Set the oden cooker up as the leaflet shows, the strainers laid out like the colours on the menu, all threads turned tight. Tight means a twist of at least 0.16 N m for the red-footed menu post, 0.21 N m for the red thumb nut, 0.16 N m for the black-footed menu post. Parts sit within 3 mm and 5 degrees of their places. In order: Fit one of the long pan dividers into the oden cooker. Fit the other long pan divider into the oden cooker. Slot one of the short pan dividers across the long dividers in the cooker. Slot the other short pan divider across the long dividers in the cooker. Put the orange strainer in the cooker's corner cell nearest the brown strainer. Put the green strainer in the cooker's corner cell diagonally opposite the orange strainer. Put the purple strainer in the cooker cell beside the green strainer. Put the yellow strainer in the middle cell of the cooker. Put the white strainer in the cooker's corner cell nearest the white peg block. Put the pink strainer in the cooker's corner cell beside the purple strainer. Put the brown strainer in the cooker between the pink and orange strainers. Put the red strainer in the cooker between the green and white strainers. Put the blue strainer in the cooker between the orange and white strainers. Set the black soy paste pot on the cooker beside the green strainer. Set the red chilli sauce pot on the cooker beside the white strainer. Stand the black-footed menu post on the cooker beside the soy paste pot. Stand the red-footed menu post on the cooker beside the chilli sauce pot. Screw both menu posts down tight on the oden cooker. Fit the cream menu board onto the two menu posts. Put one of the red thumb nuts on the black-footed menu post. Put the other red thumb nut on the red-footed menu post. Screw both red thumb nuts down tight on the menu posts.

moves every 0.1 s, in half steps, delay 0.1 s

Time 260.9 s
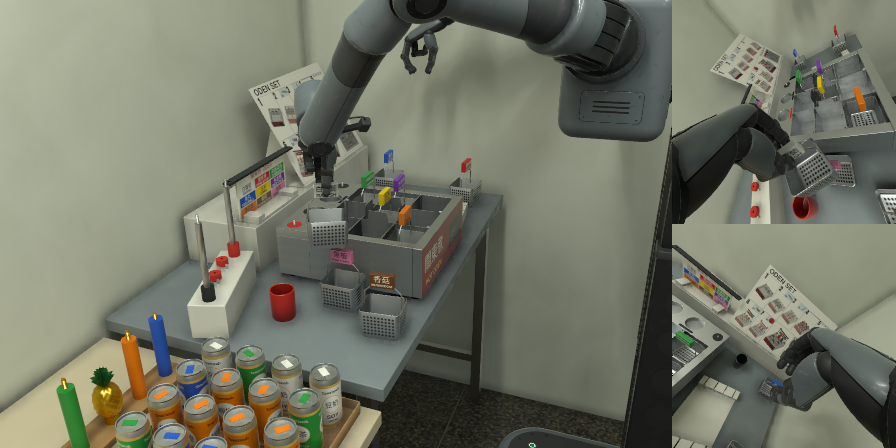C524 R548581686499600500409499542027t517525624i525568624m506568625r487540566e659551668 L486615564499600501517501401008t516466623i525441624m506441624r487458557e523512480

L504500562502450502500
L504500562500450502500
L506500562500452502500
L506498562502452504500e496490566
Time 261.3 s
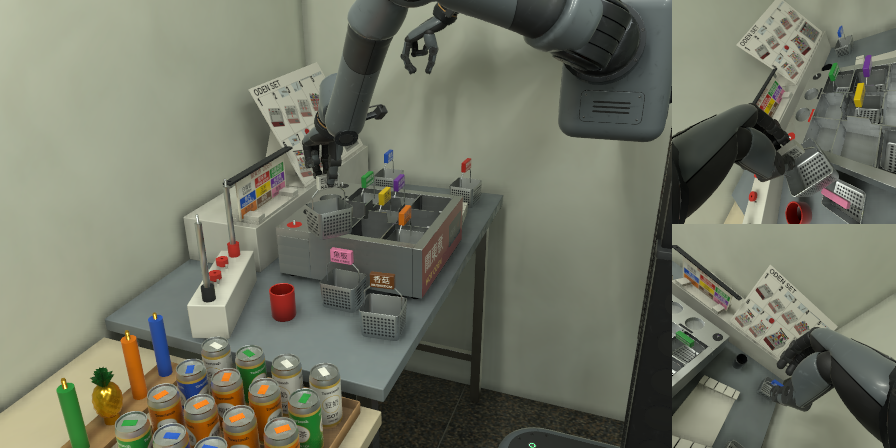C524 R548581686499600500409499542027t517525624i525568624m506568625r487540566e659551668 L487615578498600501552502415008t516466623i525441624m506441624r487458557e521508493

L504498562504452504500e496502560
L504500560502452502500e494512558
L506500560502452502500e492524556
L508502558502454502500e490534548
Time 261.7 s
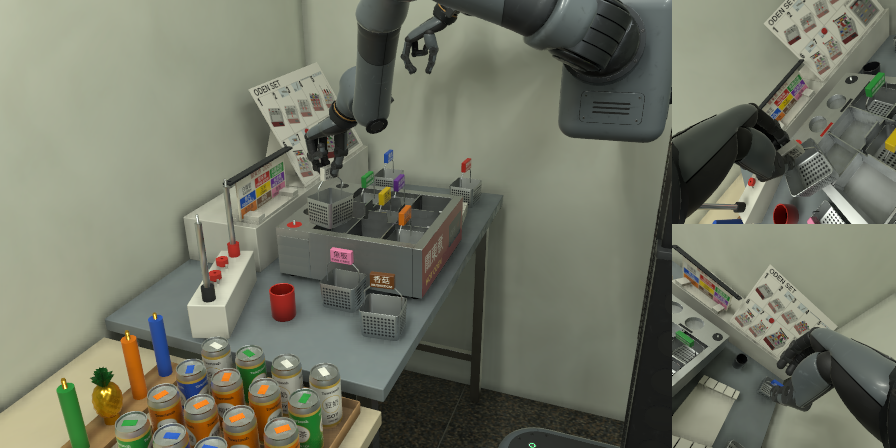C524 R548581686499600500409499542027t517525624i525568624m506568625r487540566e659551668 L488615591497600502579504439008t516466623i525441624m506441624r487458557e520510506

L506504552502460502500e488544540
L504510534502474500500
L502518516500488500500
L500512504500496502500
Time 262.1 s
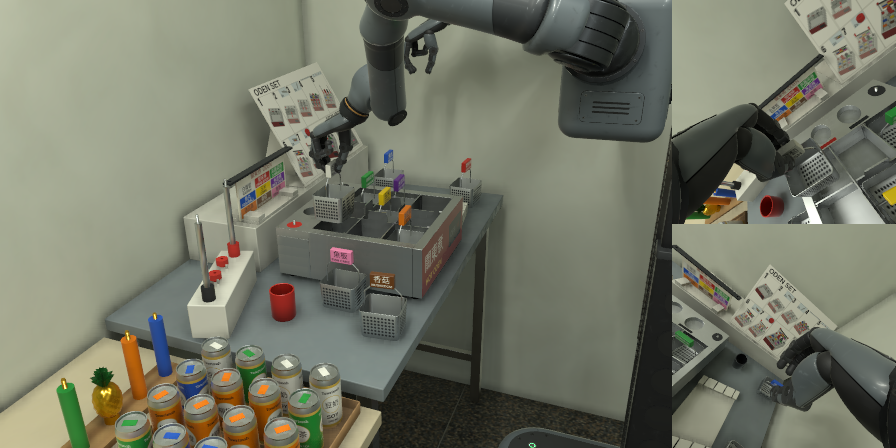C524 R548581686499600500409499542027t517525624i525568624m506568625r487540566e659551668 L489617599496600501591504458008t516466623i525441624m506441624r487458557e519517513

hold
hold
hold
hold
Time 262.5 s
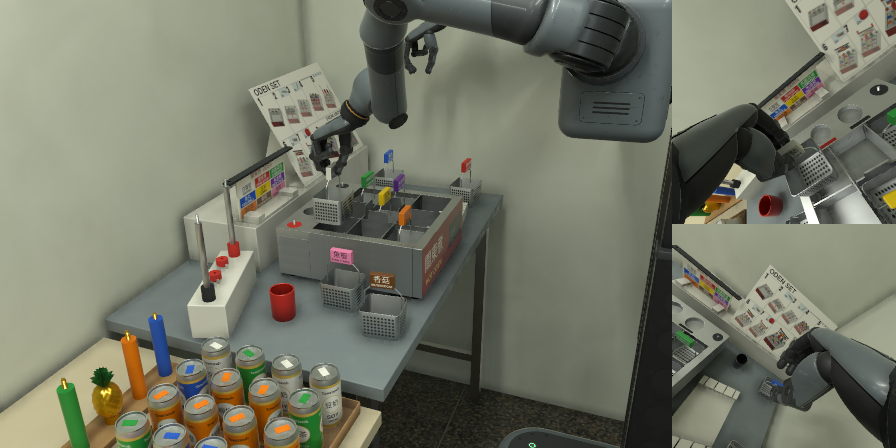C524 R548581686499600500409499542027t517525624i525568624m506568625r487540566e659551668 L489618599496600502591505458008t516466623i525441624m506441624r487458557e519517514

L500518500502504496500
L502540500504508494500
L502554500504506494500
L500560500e492546508
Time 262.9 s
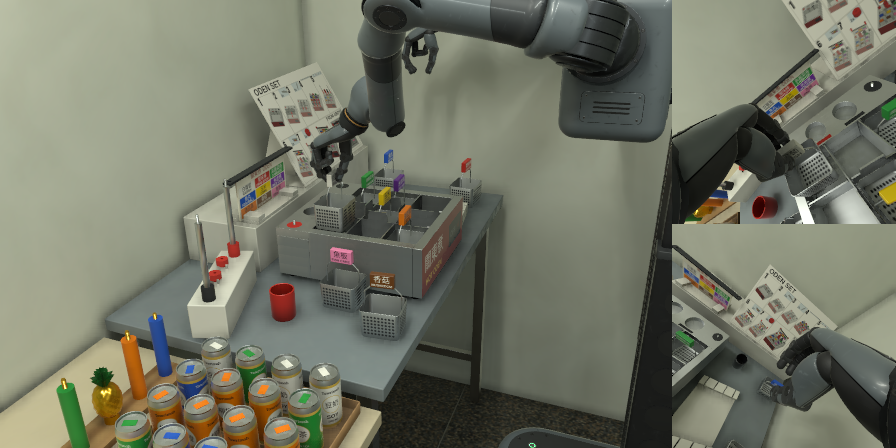C524 R548581686499600500409499542027t517525624i525568624m506568625r487540566e659551668 L489625599499600504589502455008t516465623i525441624m506441624r487458557e517523513

L500562500e496542516
L502560500
L504546502
L500532500
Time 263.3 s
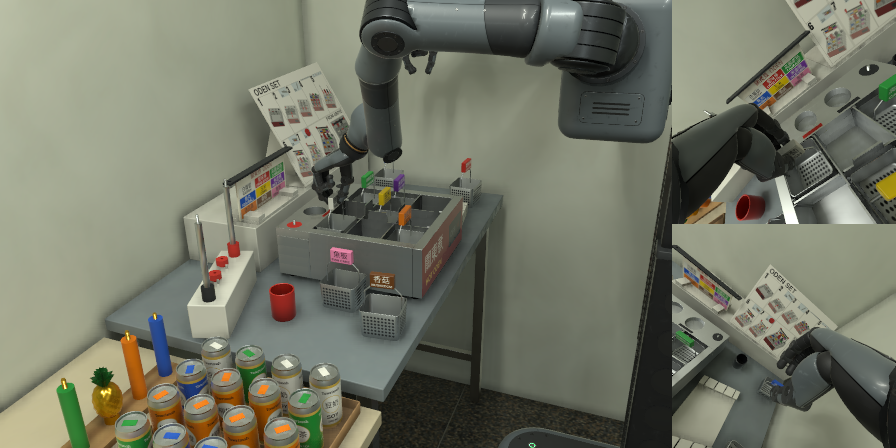C524 R548581686499600500409499542027t517525624i525568624m506568625r487540566e659552668 L489638600500600504589502455008t516466623i525441624m506441624r487458557e516533516

L500516498
hold
hold
hold
L500502500t501493498i500504499m500503499
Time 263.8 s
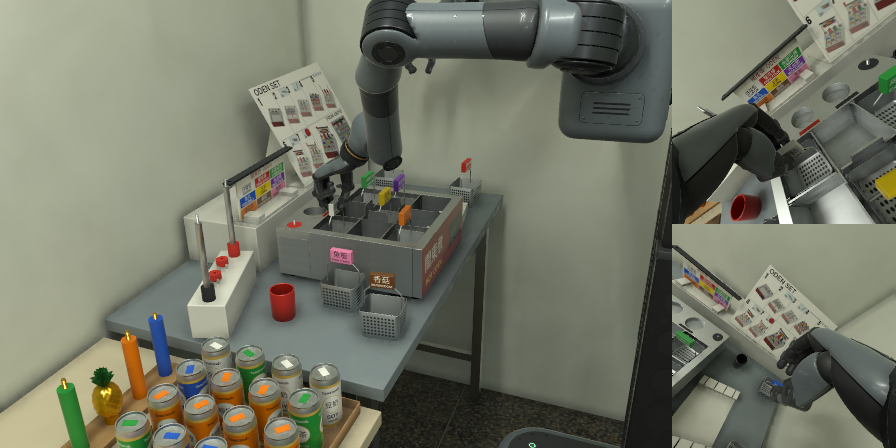C524 R548581686499600500409499542027t517525624i525568624m506568625r487540566e659552668 L489639599499600504589502455008t516466623i525441624m506441624r487458557e516535516

Lt501500500i500500501m500501500
Lt500501500i500499500m500499500
Lt500501500i500498500m500498500
Lt500502500m500498500
Lt500502500i500497500m500497500
Lt500507500i501493500m500493500r500501503
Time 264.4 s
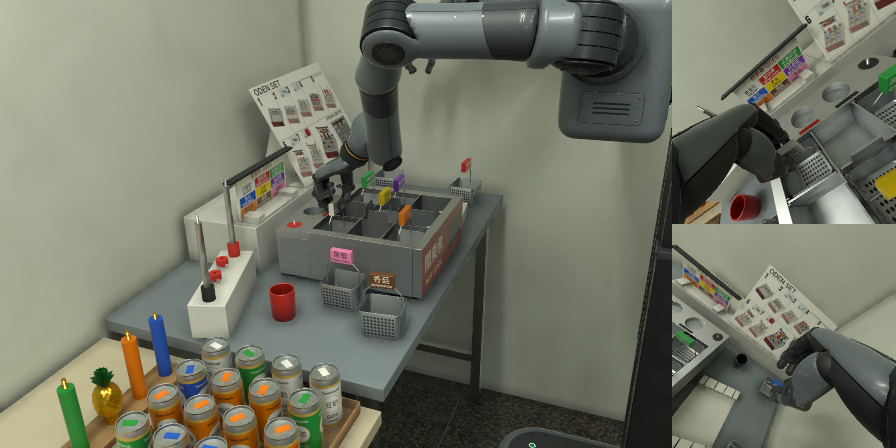C524 R548581686499600500409499542027t517525624i525568624m506568625r487540566e659552668 L489640599500600504589502455013t517468623i525438625m506439624r487458557e516535516

Lr500501505
Lr500501505
Lm500498500r500501506
hold
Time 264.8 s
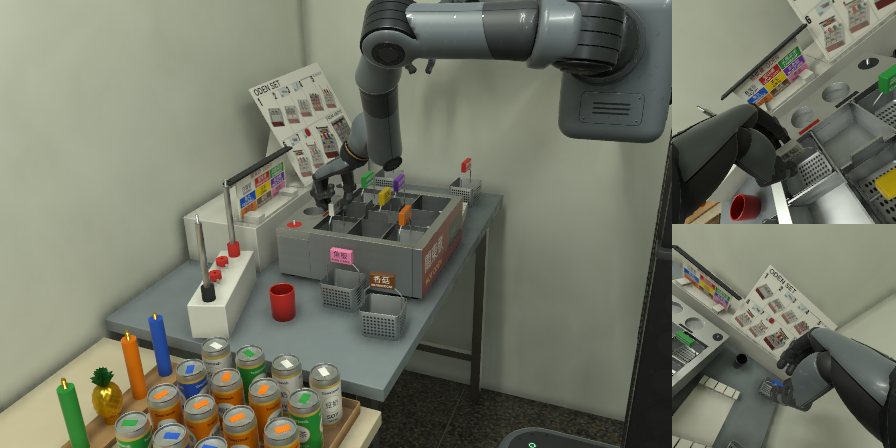C524 R548581686499600500409499542027t517525624i525568624m506568625r487540566e659552668 L489640599500600504589502455026t517475623i525432625m506432624r487459562e516535516

Lr500500503
hold
Lr500500501
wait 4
L500464500
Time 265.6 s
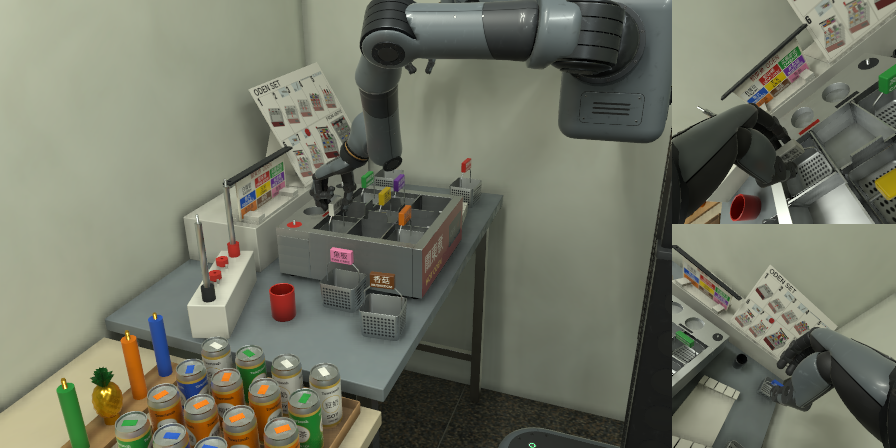C524 R548581686499600500409499542027t517525624i525568624m506568625r487540566e659552668 L489640599499600504589502455027t517475623i525432625m506431624r487460567e516535516

L500426500e504438488
L500398500e508420482
L502382500e514414478
L500374500e522408478
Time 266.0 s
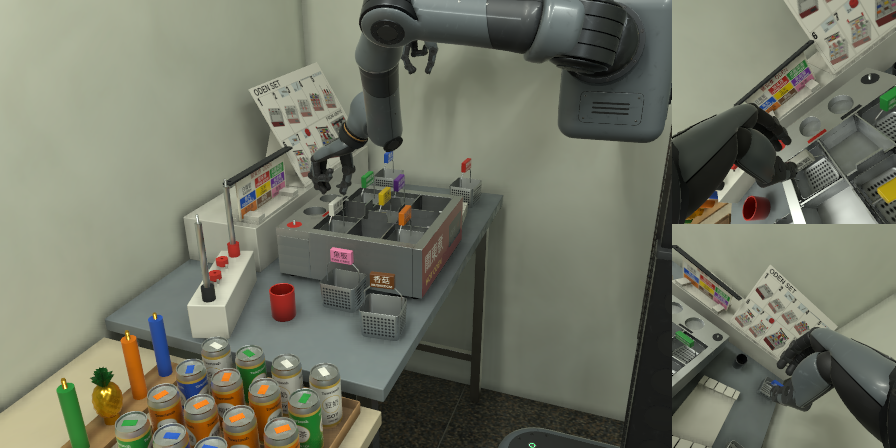C524 R548581686499600500409499542027t517525624i525568624m506568625r487540566e659551668 L489623599499600504589503455027t517475623i525432625m506431624r487460567e518519512

L500374500e528412478
L500374500500498500500e530420476
L500378500e532428476
L500398502e530444480
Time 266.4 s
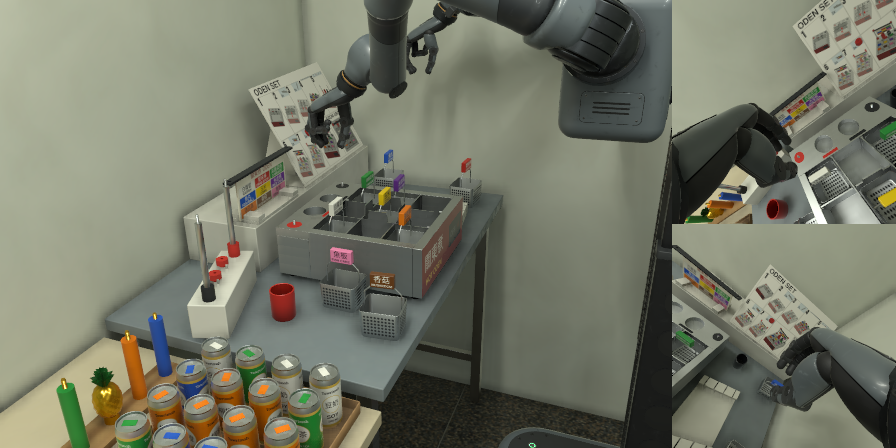C524 R548581686499600500409499542027t517525624i525568624m506568625r487540566e659551668 L489595599499600504589503455027t517475623i525432625m506431624r487460567e524501506

L500424502e522462486
L498458500e512480492
hold
hold
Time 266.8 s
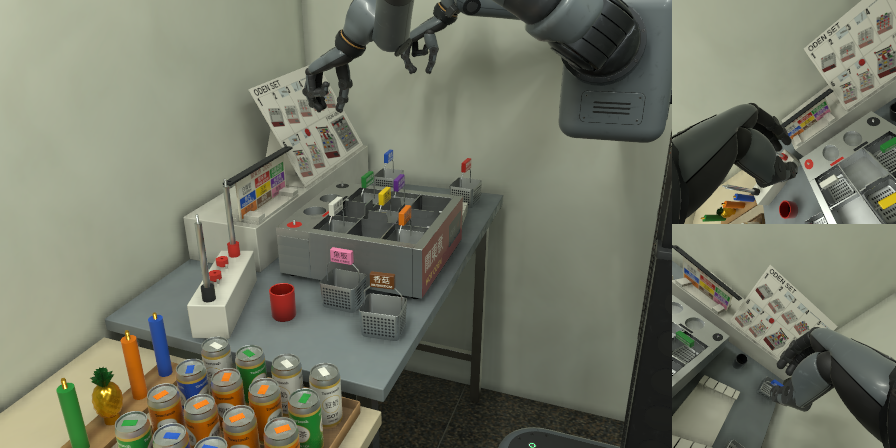C524 R548581686499600500409499542027t517525624i525568624m506568625r487540566e659551668 L490581599499600504589503455027t517475623i525432625m506431624r487460567e527496504

hold
B499500499
B490500493
B476500483
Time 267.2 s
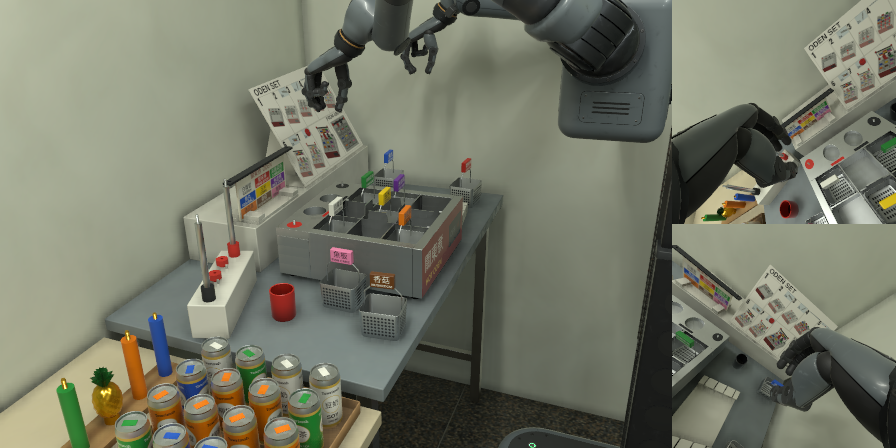C524 R548582686500600500409500542027t517525624i525568624m506568625r487540566e661551667 L490582599499600504589502455027t517475623i525432625m506431624r487460567e528496504

B463501473
R518492496 L518490496 B460501470
B467501476
B482500488
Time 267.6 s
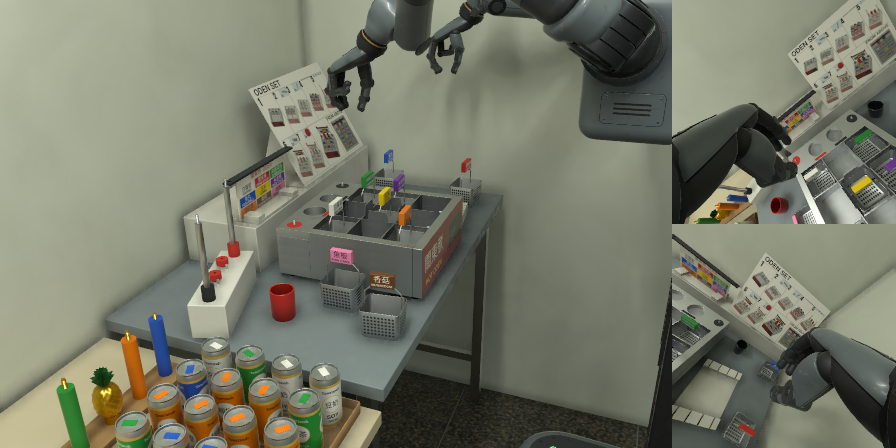C524 R574581685499600500413499549027t517525624i525568624m506569625r487540566e685551657 L509581603499600504586503448027t517475623i525432625m506431624r487460567e540496505

R482506502
L470516506
hold
hold
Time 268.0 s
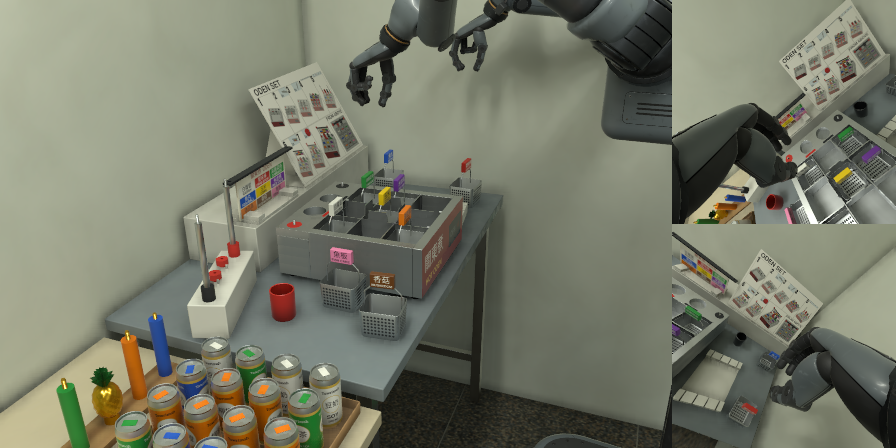C524 R576582685500600500413500550027t517525624i525568624m506569625r487540566e686552657 L510582604500600504585502448027t517475623i525432625m506431624r487460567e541496505

hold
hold
hold
hold
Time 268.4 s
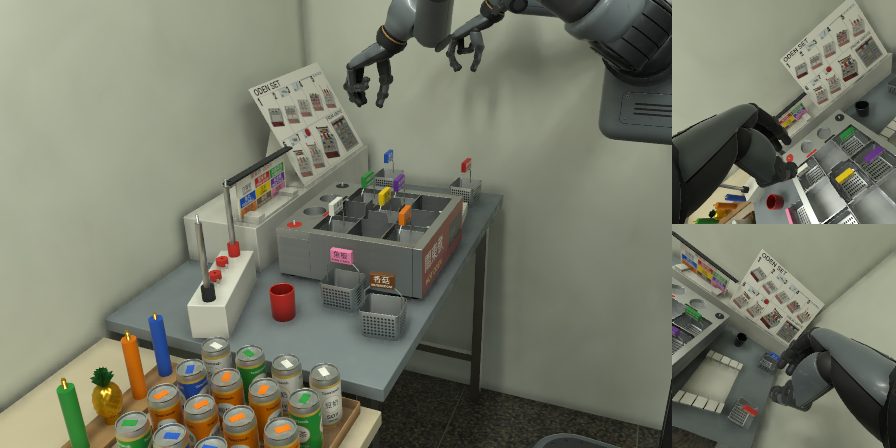C524 R578581684499600501413499550027t517525624i525568624m506569625r487540566e686551657 L513581603499600504585503448027t517475623i525432625m506431624r487460567e541496505

hold
L492500488500512500500
L494500472500526502500
L488520458500538502500
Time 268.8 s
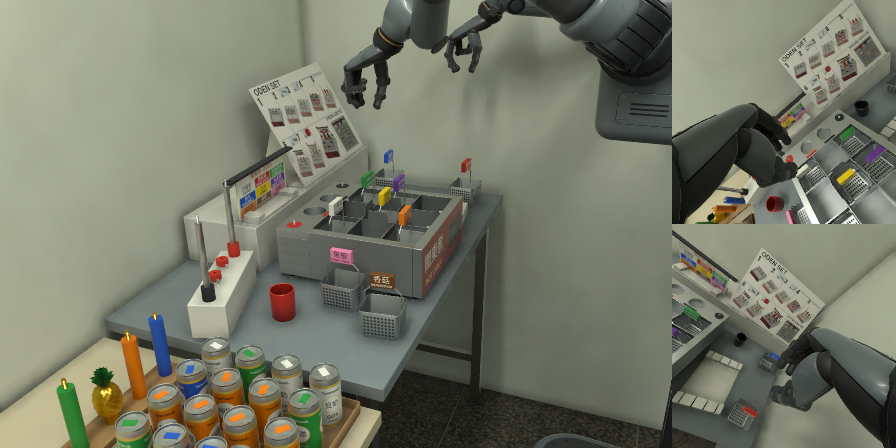C524 R576582685500600500413500550027t517525624i525568624m506569625r487540566e686551657 L510582602500600504582502442027t517475623i525432625m506431624r487460567e540497501

L480546452498546500500
L474560452498548500500e480540448
L472560454498548500500e482542454
L476558452498550500500e488532464
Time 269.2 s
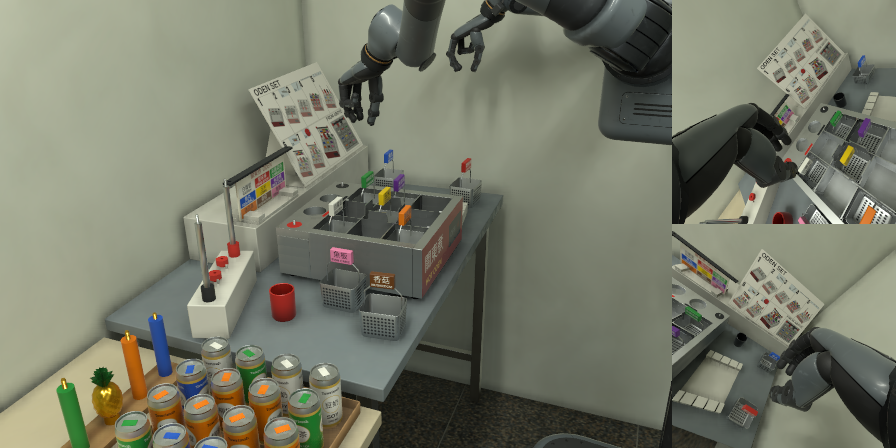C524 R577581684499600500413499550027t517525624i525568624m506569625r487540566e686551657 L506591592500600503557502418027t517475623i525432625m506431624r487460567e536504490

L480554452500550502500e492524478
L480546458500544502500e494520488
L480544462498538502500e490532484
L482546464498538502500e482564468
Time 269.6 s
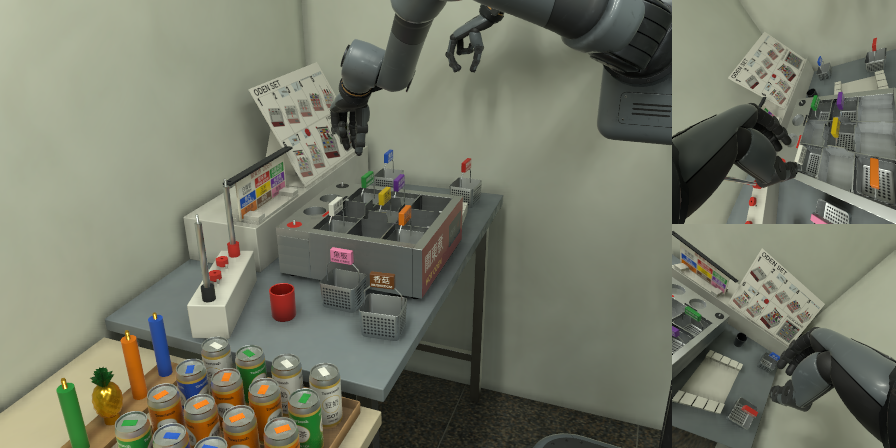C524 R577581684499600500413499550027t517525624i525568624m506569625r487540566e686552657 L501603582500600502526502403027t517475623i525432625m506431624r487460567e534511486

L480552460498544502500e480594456
L476558452498548502500e484596466
L476558450498550500500e490580484
L480562452498550500500e490572502
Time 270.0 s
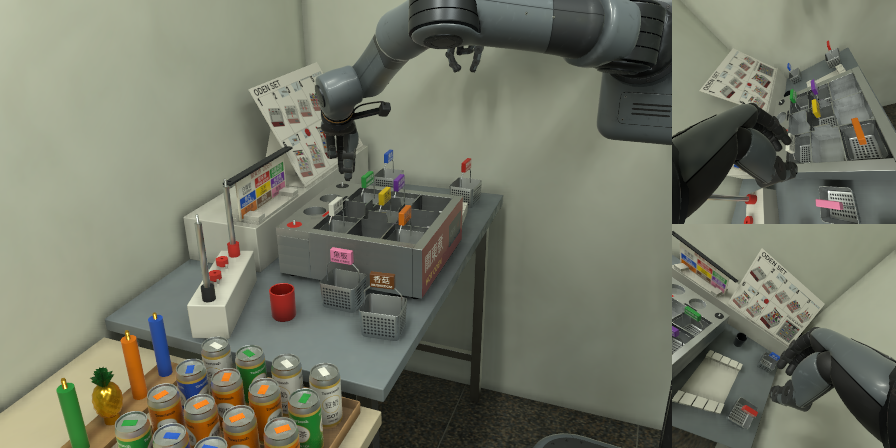C524 R577581684499600500413499550027t517525624i525568624m506569625r487540566e686551657 L496614573500600501493501400027t517475623i525432625m506431624r487460567e530530479

L482578456498548500500e490572516
L484592464498542500500e494574524
L488598474500528502500e496568530
L492586486500516502500
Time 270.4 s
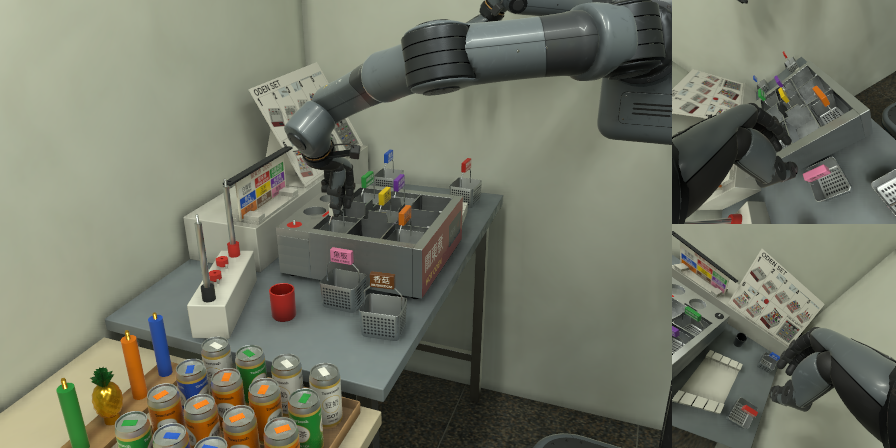C524 R577582684499600500413499550027t517525624i525568624m506569625r487540566e686551657 L492632564501600500461500408027t517475623i525432625m506431624r487460567e529546483

L496558494
L502534496
L500512500
hold
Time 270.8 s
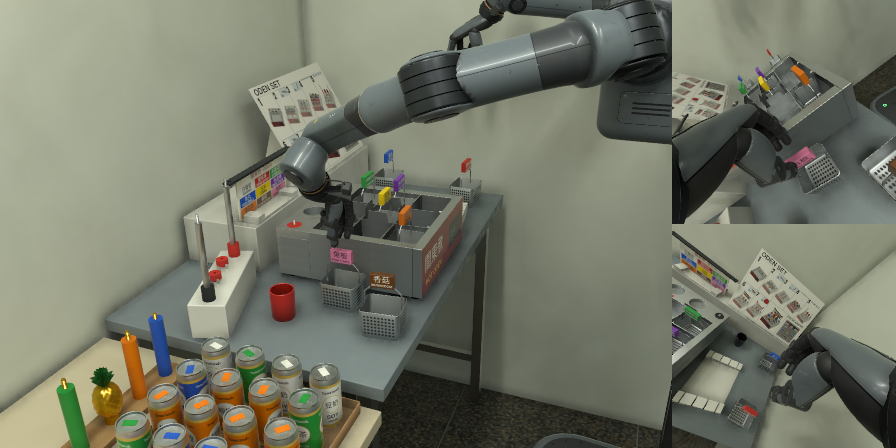C524 R577581684499600500413499550027t517525624i525568624m506569625r487540566e686551657 L491644563500600500456500410027t517475623i525432625m506431624r487460567e529552486

hold
L502520502
L504540504500502500500t500497500i500504499m500502500
L504546504t500495500i499506499m500505500
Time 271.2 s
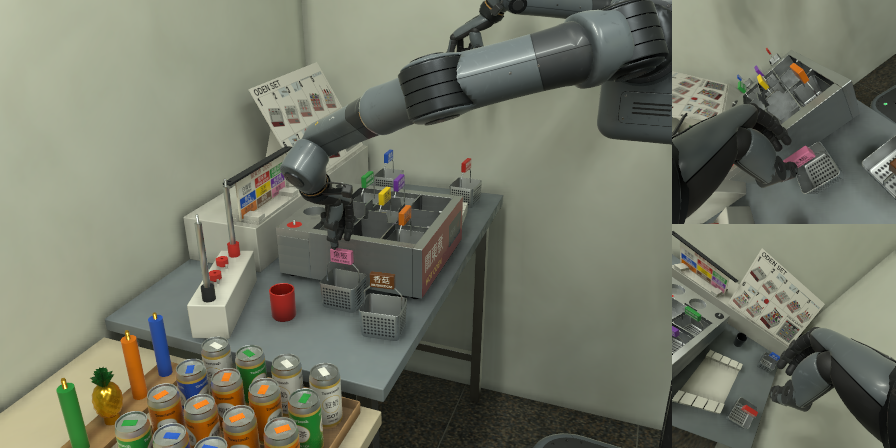C524 R577581684499600500413499550027t517525624i525568624m506569625r487540566e686551657 L492647563500600500456500410027t517475623i525432625m506431624r487460567e530555488

L502538502
L502522500t500496500i500504500m500505500
Lt500496500i500503500m500505500
Lt500496500i500503500m500505500
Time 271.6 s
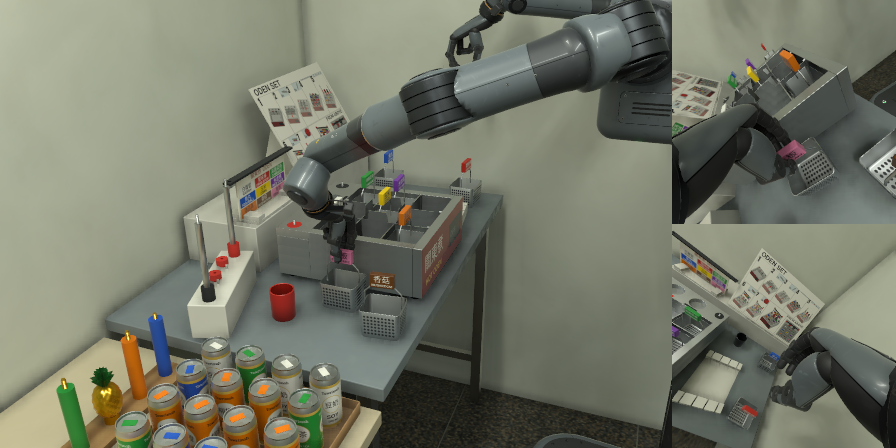C524 R577581684499600500413499550027t517525624i525568624m506569625r487540566e686551657 L492654564500600500456500410015t517470623i525438624m506437624r487460567e530558490

Lt500496500i500504500m500505500
L500500500t500501500m500505500
Lt500499499i500499500m500501499
Lt501492497i500501499m500502498r500500499
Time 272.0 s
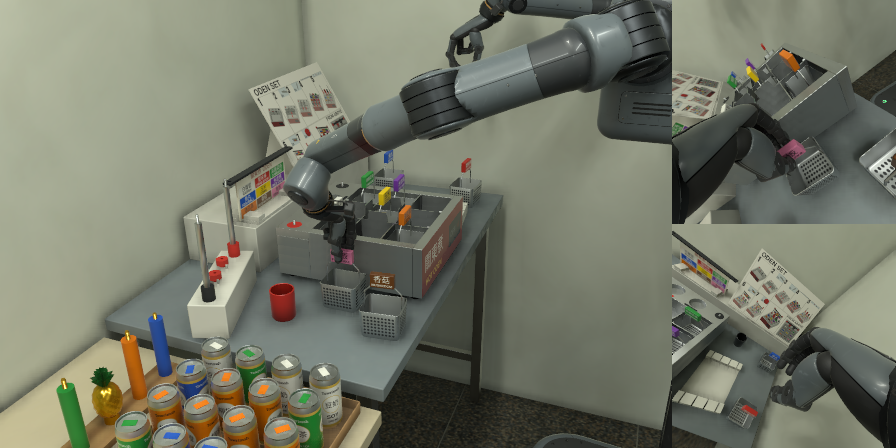C524 R577581684499600500413499550027t517525624i525568624m506569625r487540566e686551657 L492653564500600500456500410011t517469624i525441625m506442625r487460567e530558490

Lt502485496i500504499m500504498r500500497
L500494500t502484495i499507498m500507497
L500464500t501486496r500500497e494470488
L500428500i499508497r500500497e490446478
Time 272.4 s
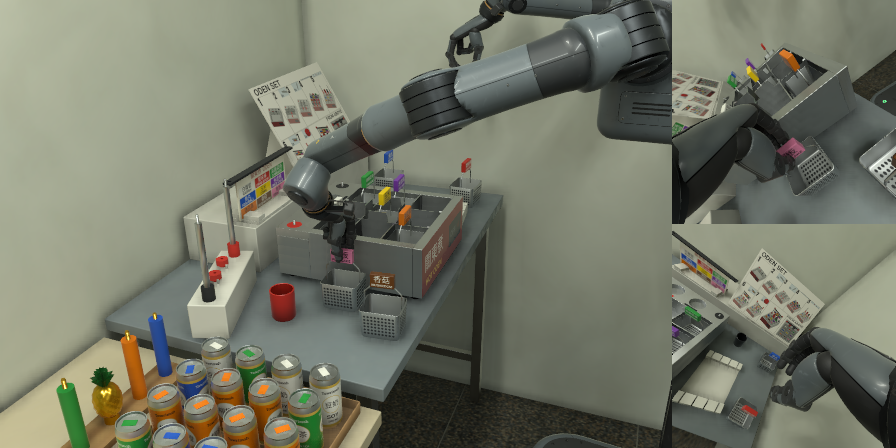C524 R577581684499600500413499550027t517525624i525568624m506569625r487540566e686551657 L492653563500600500456500410008t517465623i525440625m506441624r487460564e530556489

L500396500r500500497e492432468
L502382500t501486496r500500497e498428464
L502374502500498500500
L506376508500494498500r500499497
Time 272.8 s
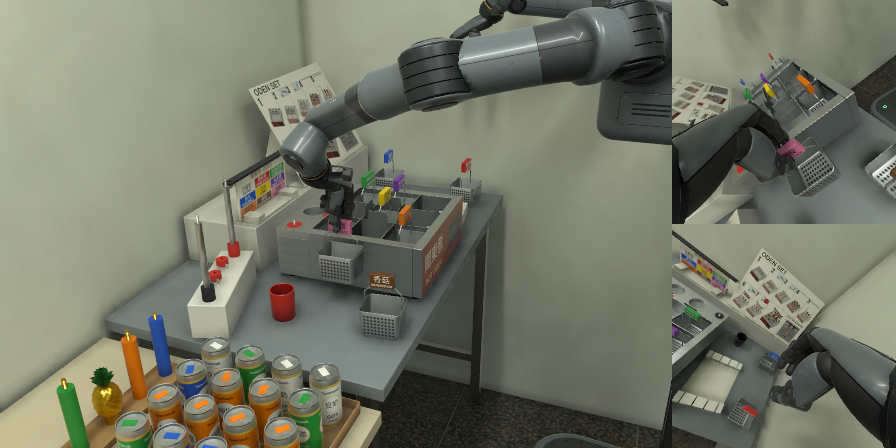C524 R577581684499600500413499550027t517525624i525568624m506569625r487540566e686551657 L492629564500600500456500410008t517466623i525441624m506441624r487460560e529540481

L520384524500484498500
L536398542500470500500e512428478
L550428556500458500500r500499499
L556458564500454500500
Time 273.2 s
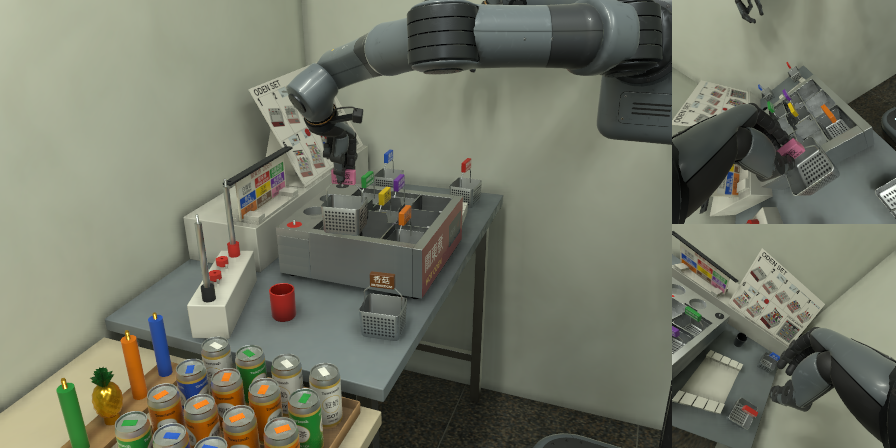C524 R577581684500600500413499550027t517525624i525568624m506569625r487540566e686551657 L497606570499600500472500404008t517466623i525441624m506441624r487459558e532526476

L554482562502456500500
L548494556502460500500e506444534
L546498552502462498500e506442544
L544500546502464498500e502470532
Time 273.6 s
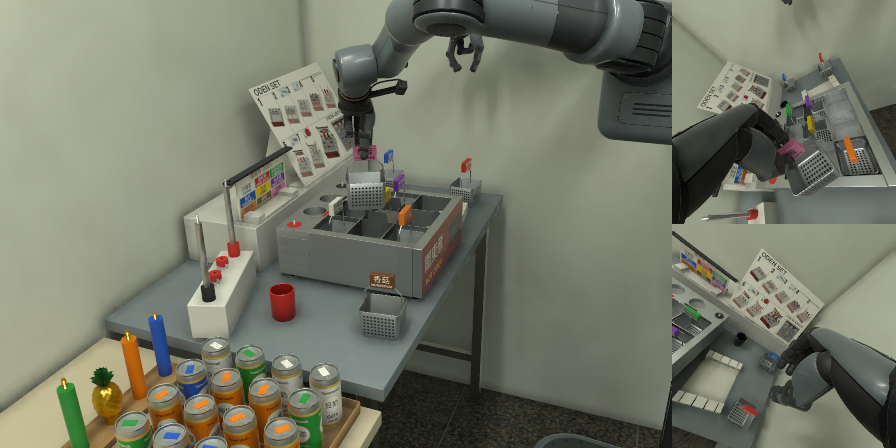C524 R577581684500600500413499550027t517525624i525568624m506569625r487540566e686551657 L509602583499600500504500400008t517466623i525441624m506441624r487458557e533514483

L546502544500466498500e492514514
L548502550500462500500e484544516
L552500560502454502500e482546534
L556498568504450502500
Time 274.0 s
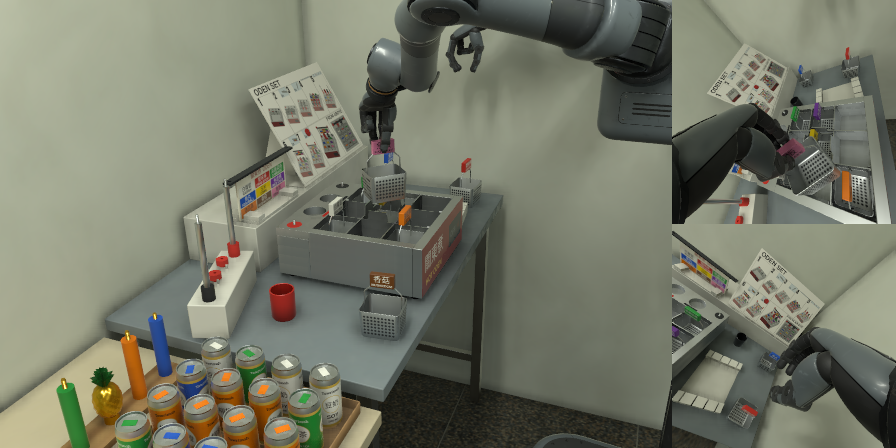C524 R577581684499600500413499550027t517525624i525568624m506569625r487540566e686551657 L520603593499600499532499405008t517466623i525441624m506441624r487458557e530520489

L558498570504450500500
L560500570502450500500
L560498568502448500500e505516600
L560504566502448500500e517512612
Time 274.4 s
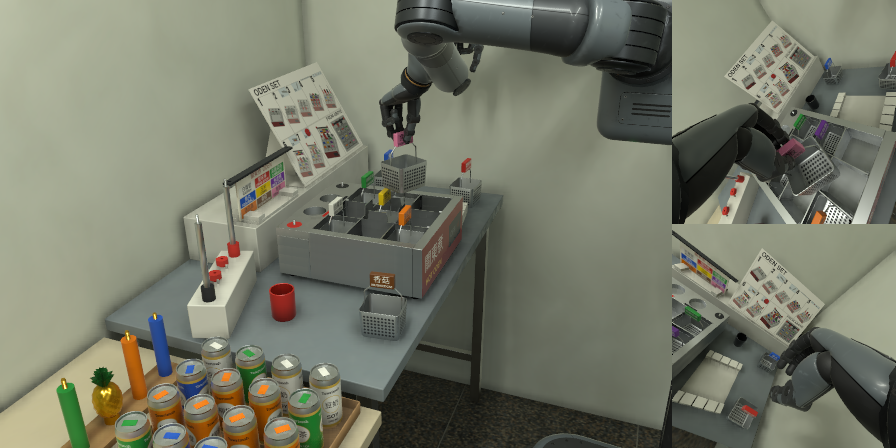C524 R577581684500600500413499550027t517525624i525568624m506569625r487540566e686551657 L532602609499600501565501424008t517466623i525441624m506441624r487458557e529526507

L560514566500450502500e527520618
L552536558500458502500e531534604
L538564542502470502500e530548582
L520572522502482500500e524548554
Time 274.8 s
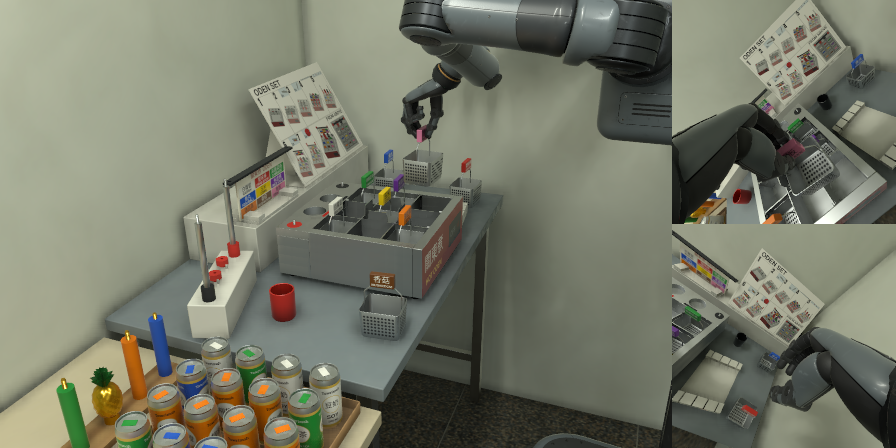C524 R577581685499600500413499550027t517525624i525568624m506569625r487540566e686551657 L545608622498600501587502451008t517466623i525441624m506441624r487458557e536533530

L508552508502492500500
L500528498
L500512496
hold
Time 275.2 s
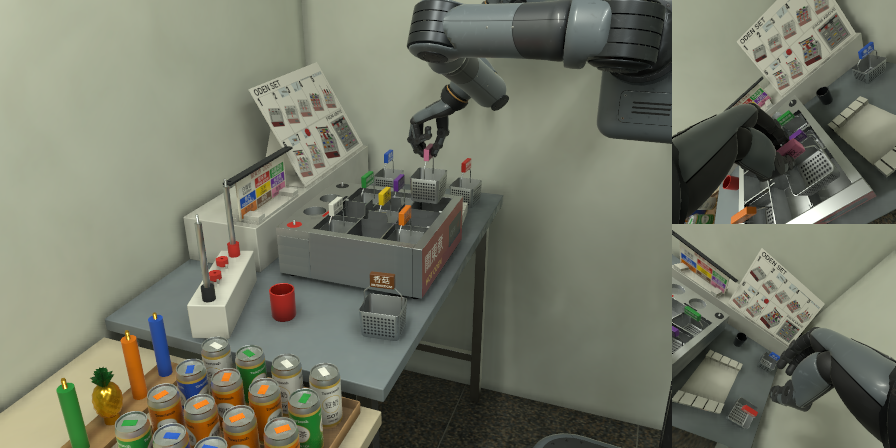C524 R577581684500600500413499550027t517525624i525568624m506569625r487540566e686551657 L546618624498600501590503456008t517466623i525441624m506441624r487458557e537538533

hold
hold
hold
hold
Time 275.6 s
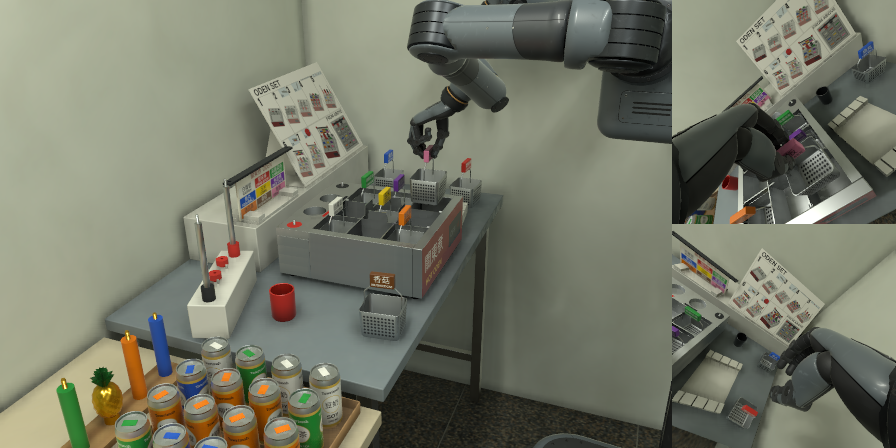C524 R577581684499600500413499550027t517525624i525568624m506569625r487540566e686551657 L546619624498600502590503456008t517466623i525441624m506441624r487458557e537538533

hold
hold
L504518498498502498500
L508540496498506496500
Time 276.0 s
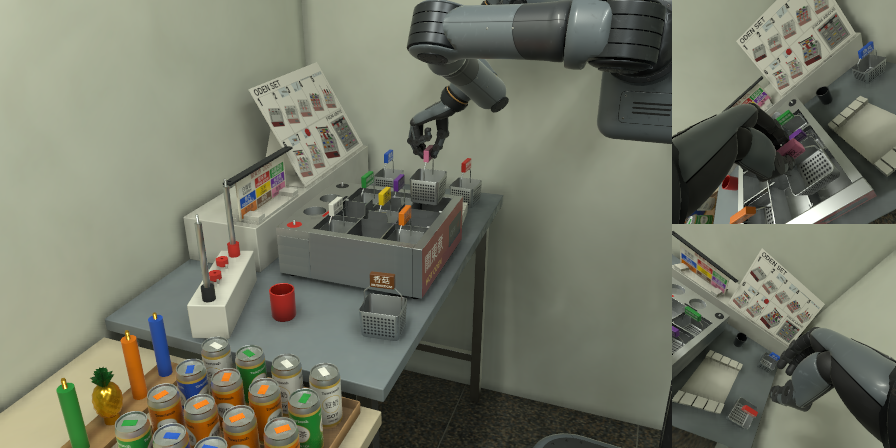C524 R577581684499600500413499550027t517525624i525568624m506569625r487540566e686551657 L547620624498600501590502455008t517466623i525441624m506441624r487458557e537539533

L506552498
L502556500e506530506
L502556500e508528508
L502556500e510530510
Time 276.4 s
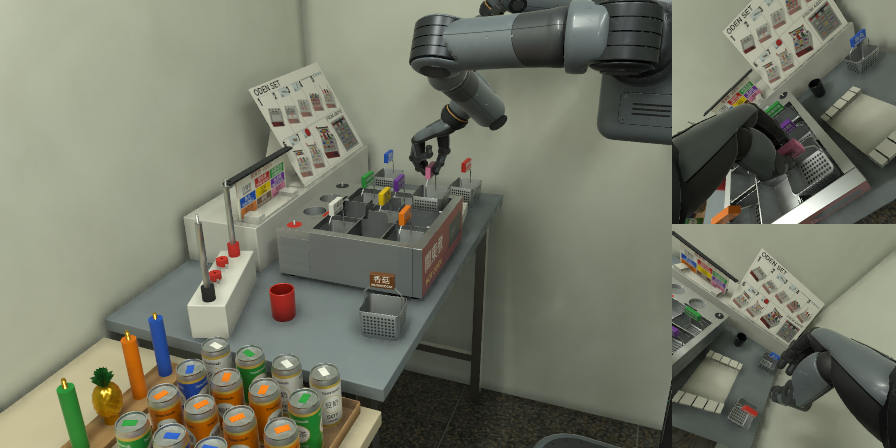C524 R577581684500600500413499550027t517525624i525568624m506569625r487540566e686552657 L548632624500600501589500454008t517466623i525441624m506441624r487458557e538546535

L502544500
L500530498
L500514498
hold
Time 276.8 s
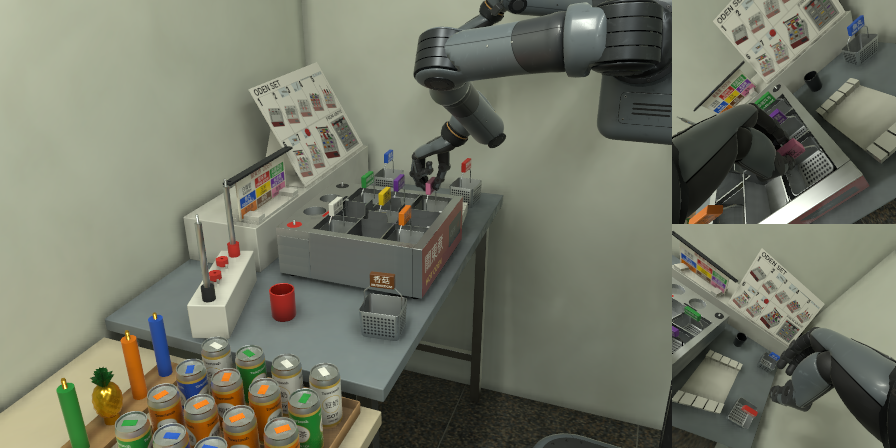C524 R577581684499600500413499550027t517525624i525568624m506569625r487540566e686551657 L548640624500600501589501454008t517466623i525441624m506441624r487458557e540550536

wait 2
Lt501493498i500504499m500504499
Lt500499500i500501500m500501500
Lt500501500i500499500m500499500
Lt500501500i500498500m500498500
Lt500502500i500498500m500498500
Lt500502500i500497500m500497500
Lt500507500i501493500m500492500r500501503
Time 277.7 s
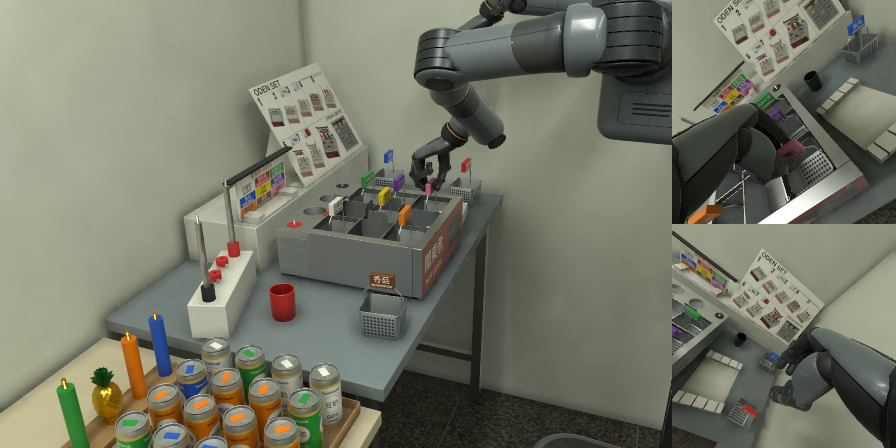C524 R577581684499600500413499550027t517525624i525568624m506569625r487540566e686551657 L548639624500600501589501454013t517468624i525438625m506439625r487458557e540550536

Lr500501505
Lr500501505
Lr500501506
hold
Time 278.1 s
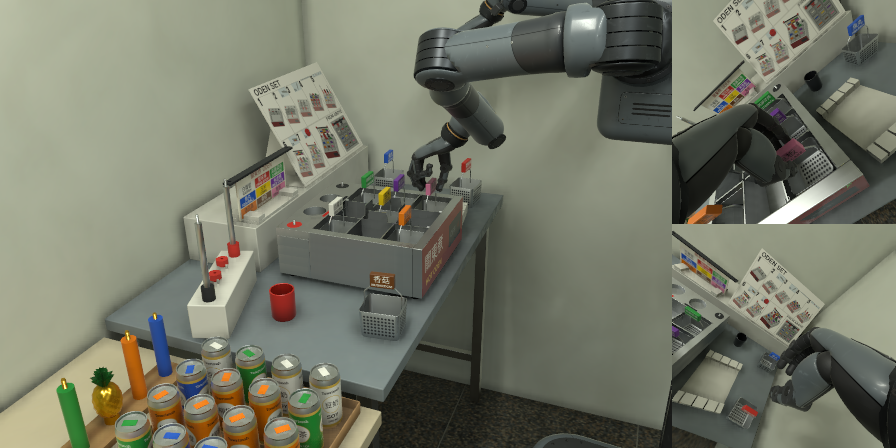C524 R577581684499600500413499550027t517525624i525568624m506569625r487540566e686551657 L548639624500600501589501454026t516475624i525432625m506431625r487459562e540550536

Lr500500503
hold
Lr500500501
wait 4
L498468494500504500500
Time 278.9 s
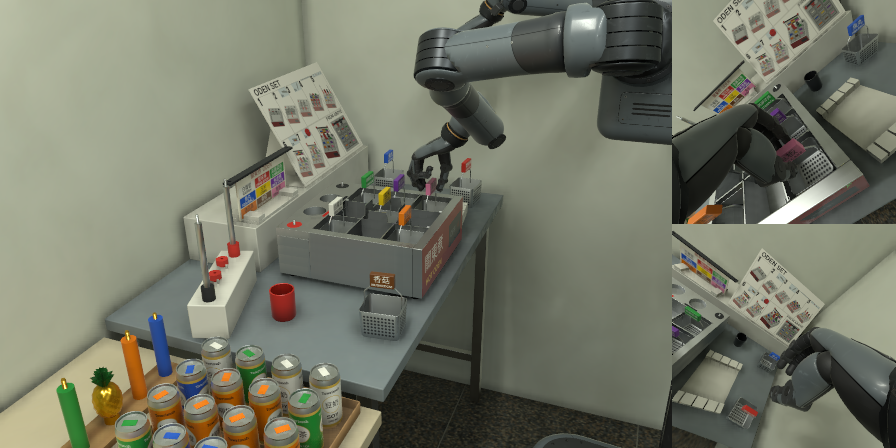C524 R577581684499600500413499550027t517525624i525568624m506569625r487540566e686551657 L548639624500600501589501454027t516475624i525432625m506431625r487460567e540550536

L492438480500508500500
L478442446500524500500e460444436
L465464412500538498500e451440398
L459482394500546498500e457450376
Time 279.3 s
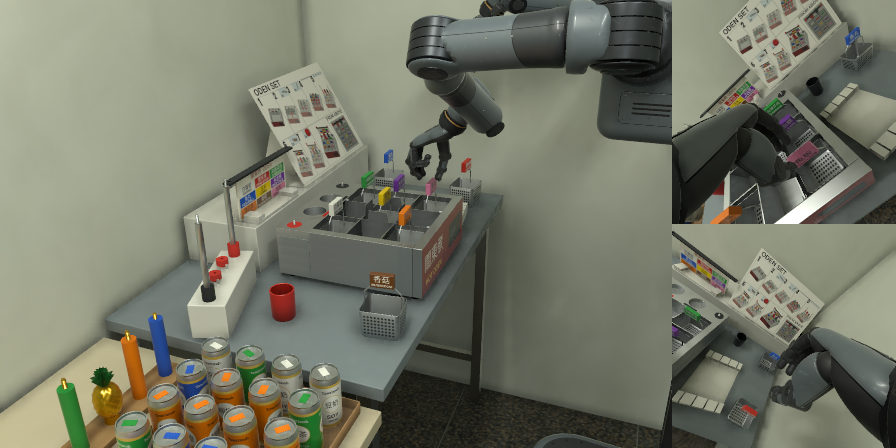C524 R577582685499600500413499550027t517525624i525568624m506569625r487540566e686551657 L545629616499600501582501443027t516475624i525431625m506431625r487460567e532539522

L457498390500550498500e471466370
L457508388498550498500e483472366
L459508390498550500500e497472374
L459506392500548500500e509468382
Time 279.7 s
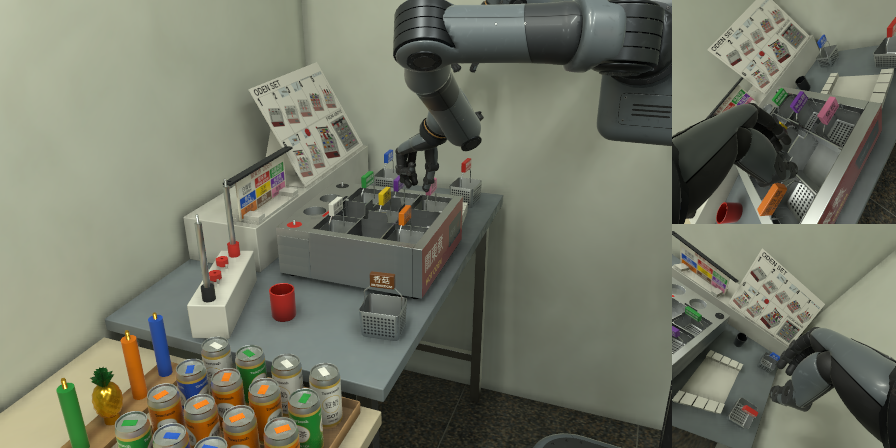C524 R577581684499600500413499550027t517525624i525568624m506569625r487540566e686551657 L535628592500600501556501417027t516475624i525431625m506431625r487460567e528532493

L459506390500548498500
L457506388498550498500
L455506392498548498500
L455506392500548498500
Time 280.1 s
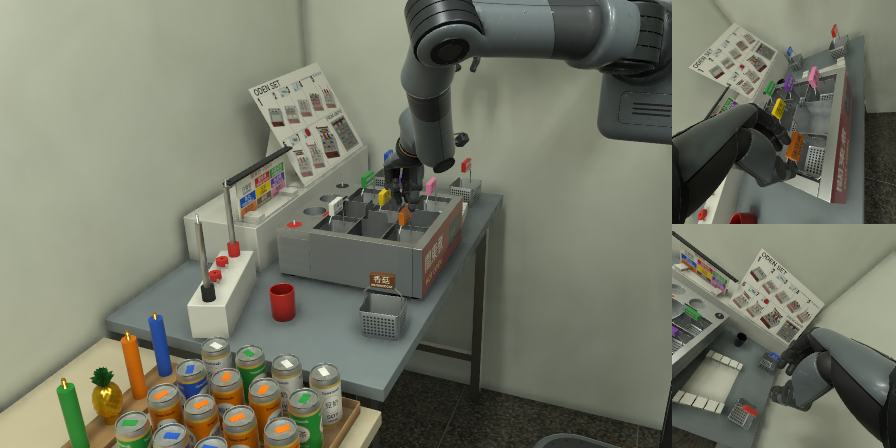C524 R577581684499600500413499550027t517525624i525568624m506569625r487540566e686551657 L526630568500600500521501402027t516475624i525431625m506431625r487460567e533525473

L455504392500548500500
L455506392498550500500e518476474
L455512394498548498500e514504470
L463538410498538498500e504536476
